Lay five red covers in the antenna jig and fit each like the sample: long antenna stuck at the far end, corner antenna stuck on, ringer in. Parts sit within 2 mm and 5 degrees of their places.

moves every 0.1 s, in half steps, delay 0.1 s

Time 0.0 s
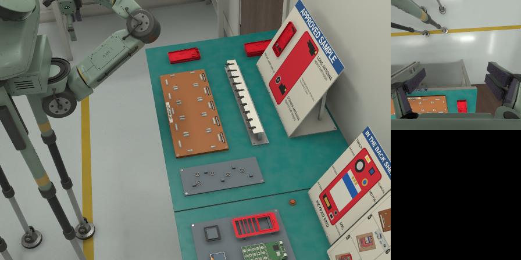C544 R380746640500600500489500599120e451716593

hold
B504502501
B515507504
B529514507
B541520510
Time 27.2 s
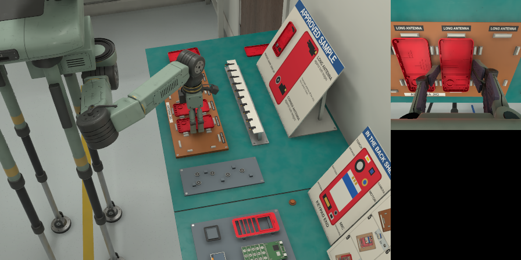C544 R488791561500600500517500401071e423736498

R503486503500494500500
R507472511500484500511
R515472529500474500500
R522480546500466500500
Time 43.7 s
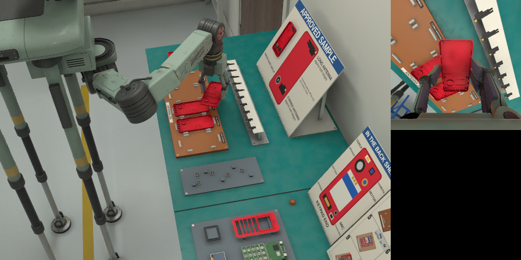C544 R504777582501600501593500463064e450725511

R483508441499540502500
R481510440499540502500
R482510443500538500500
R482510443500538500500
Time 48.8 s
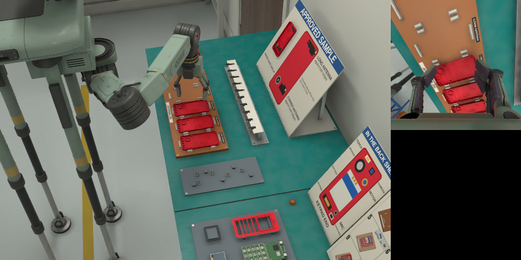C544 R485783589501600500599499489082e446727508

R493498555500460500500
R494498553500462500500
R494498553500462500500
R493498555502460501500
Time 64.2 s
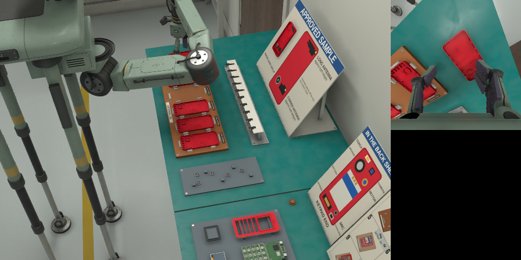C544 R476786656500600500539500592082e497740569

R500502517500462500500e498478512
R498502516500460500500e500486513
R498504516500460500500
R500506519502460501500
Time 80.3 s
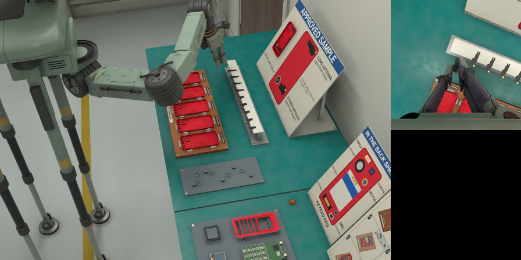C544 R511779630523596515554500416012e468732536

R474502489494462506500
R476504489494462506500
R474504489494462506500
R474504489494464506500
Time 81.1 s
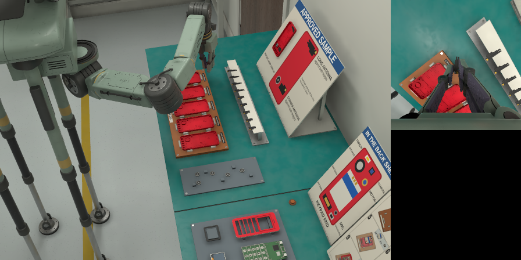C544 R500781625506599513591500457012e467737533

R476508489490462503500e505510504
R476510489490462503500e503504503
R476510489491464501500e503506503
R478514490491464501500
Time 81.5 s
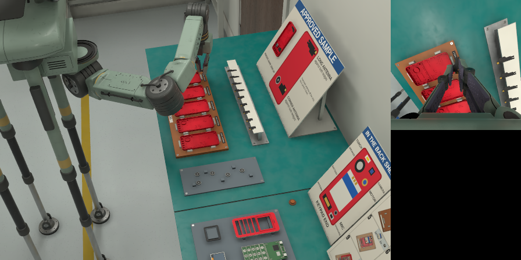C544 R495782623502600509598500481012e468739533

R482516491491462501500
R484520492491464501500
R489520494494474500500
R496520499496484501500
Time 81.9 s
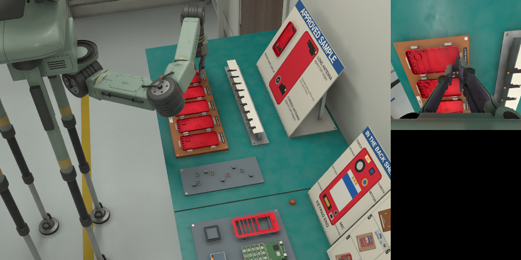C544 R491785621500600503600500508012e469741534

R500512500
hold
hold
R500500500501500498500
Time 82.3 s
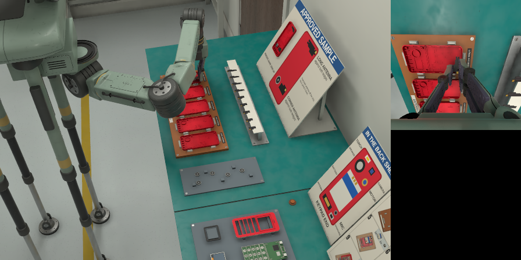C544 R490788621499600500598501518012e469742534

hold
hold
hold
R499502502
R499504502
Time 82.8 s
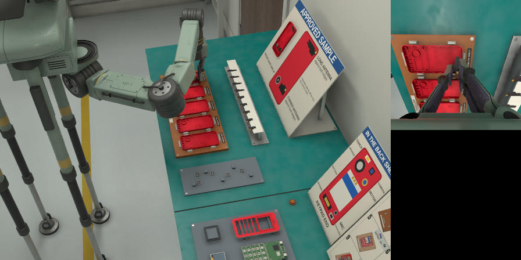C544 R490788621500600500598500518012e469742534

R502502501
R504500501
hold
hold
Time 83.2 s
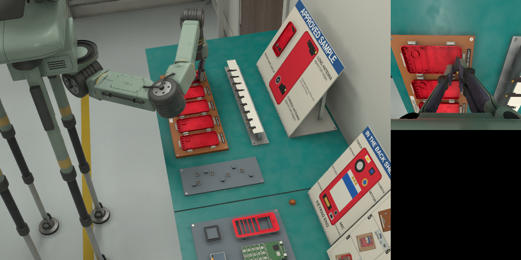C544 R490789621500600500598500518012e469742534

hold
hold
hold
hold
hold
R501500498
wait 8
R500500500500502500510
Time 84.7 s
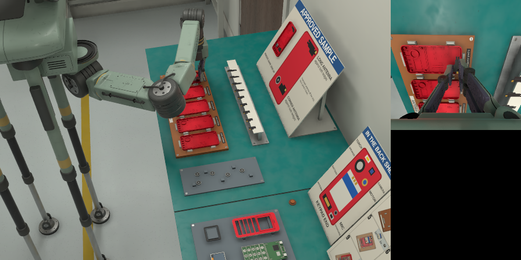C544 R490789621500600500598500518012e469742534

R500500500500502500507
hold
hold
hold
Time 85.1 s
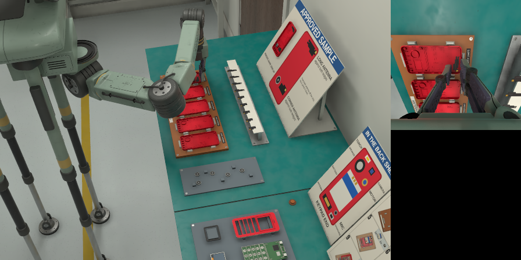C544 R490789621500600500599500517019e469742534

hold
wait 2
R507498505500500494500
R511494510502500488500
R512496513503500484500
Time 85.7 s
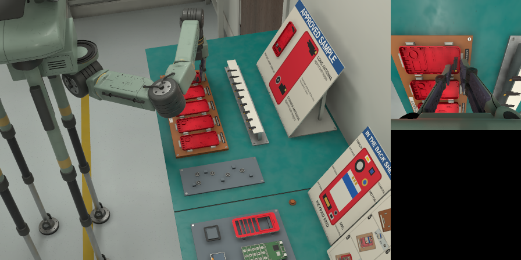C544 R491789622503600500599497517019e469742534

R513502511503500484500
R508510507501500490500
R503512503
R500512500
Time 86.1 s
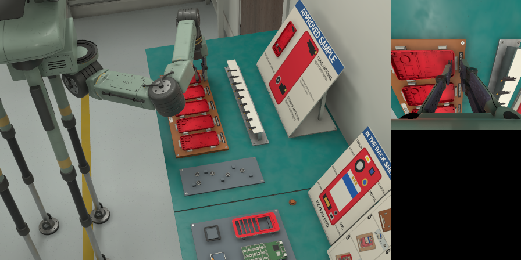C544 R493789623511599502598488517019e469741534

R500508500
hold
hold
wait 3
R500498500
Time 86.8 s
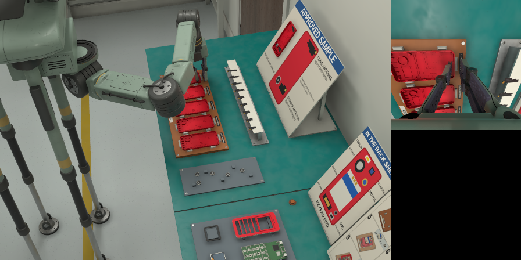C544 R493790624512599502598488517019e469742534

R500494500500502500500
R500486500502506501500
R502478501504514501503
R506476500506524502500
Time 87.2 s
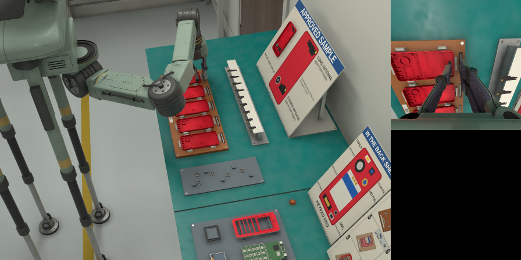C544 R493788624511599503598488514019e469741534

R509478499508532503500
R513482498508536503500
R517482500508538501500
R519484500510536501500
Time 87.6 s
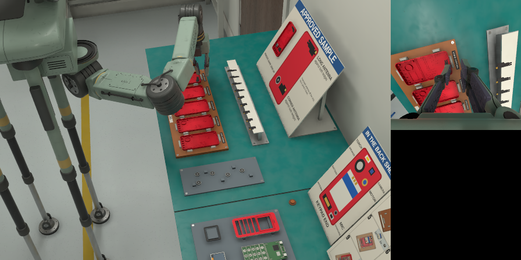C544 R495784623511599505599490493022e468739534

R521486501510536501500
R523490500508536501500
R523490500509536499500
R523492500509536499500
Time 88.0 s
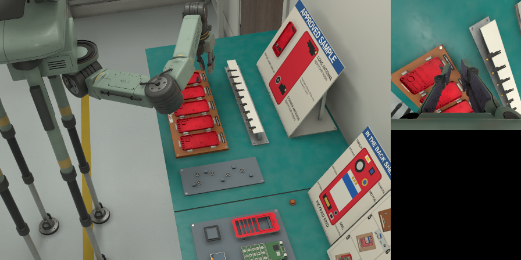C544 R500781624512599509593492463022e468737533

R523492500509536499500
R523494500510536497500
R523494500510536497500
R526494499508536496500
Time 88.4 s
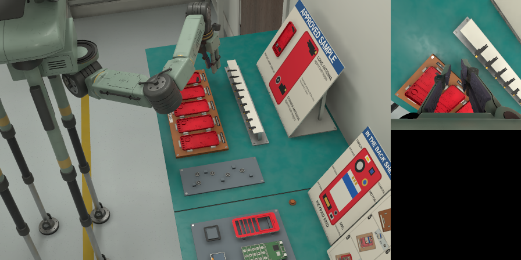C544 R504780624515598511581494442022e467736532

R526494499508536494500
R525494501508536494500
R525496501508536494500
R526496499506536494500e501498503
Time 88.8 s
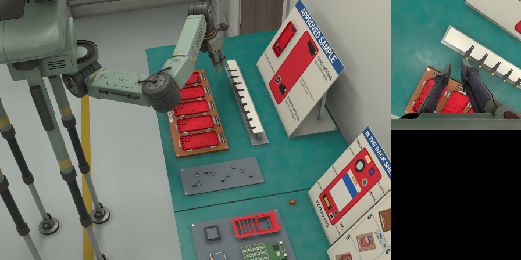C544 R510778623522597512560497420022e466734532

R526498499506536494500
R525498501506536494500
R525500501507536492500
R523504500505534491500
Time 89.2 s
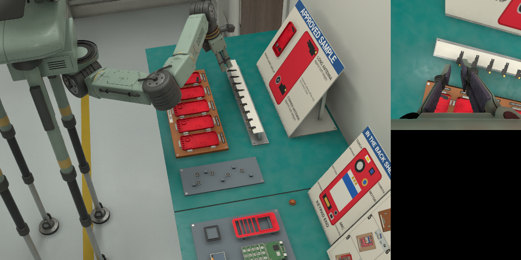C544 R515778623528595511540498408022e466733533

R522508497505532493500
R513514498504522495500
R504516499501512496500
hold
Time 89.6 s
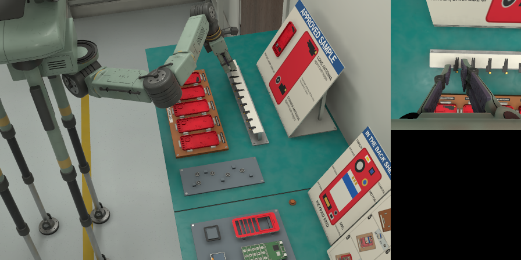C544 R519780623535593507518500402022e467732534

R500502500
hold
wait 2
R500508500
R500512500
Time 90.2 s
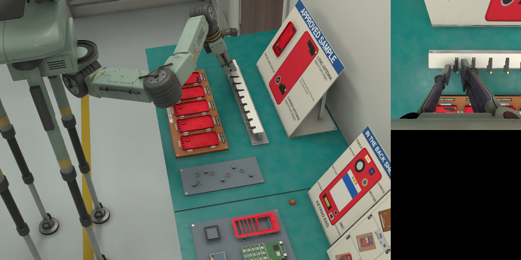C544 R520781623536593506517500401022e467732535

R500512500
R500510500
hold
hold
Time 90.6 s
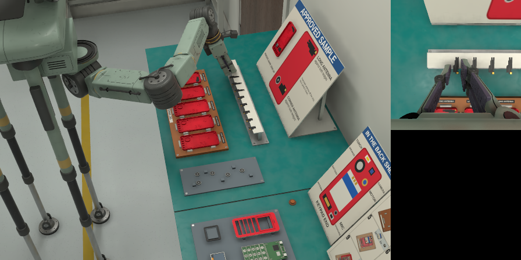C544 R520783623536593506517500401022e467733534

R500504500499500502487
hold
hold
hold
hold
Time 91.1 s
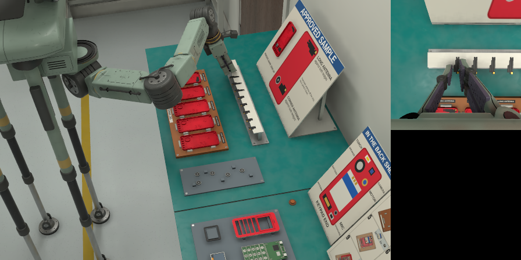C544 R519783623535593506517500401012e467733534

R502502501500500500495
hold
hold
R501490498500498500500
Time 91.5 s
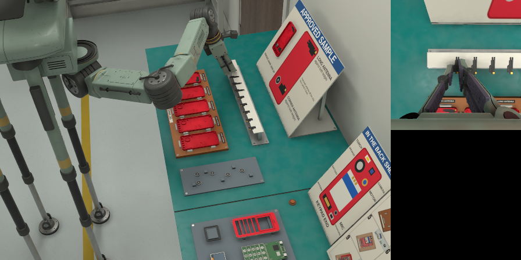C544 R519783623535593507517500402012e467733534

R499480497499494502500
R490480492499482504500
R482486485498468506500
R479492482497462508500
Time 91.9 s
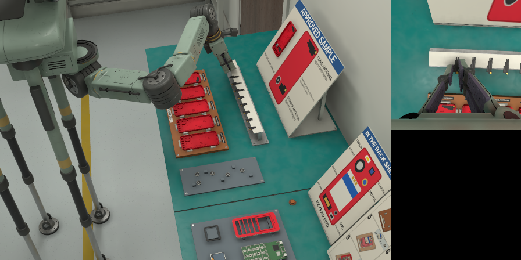C544 R519781623534594507521500402012e466733533

R477496481497462509500
R477500481497462509500
R477502481495464509500
R475502481495464509500
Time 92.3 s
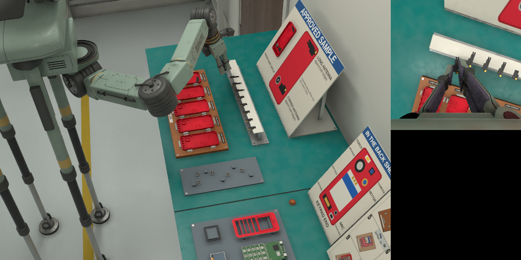C544 R514779619526596514546500411012e463736528

R475500481494464506500
R476502479494462506500
R478504479493462508500
R478504479493462508500
